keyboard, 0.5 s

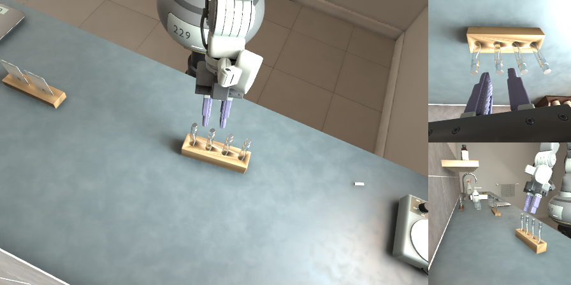R 69 570 374, -1 93 -37, 100 0 -4, 27. Camera 721, 10 87 48, 99 -12 0

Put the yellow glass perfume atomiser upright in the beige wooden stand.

> d1 r41 w9 z33
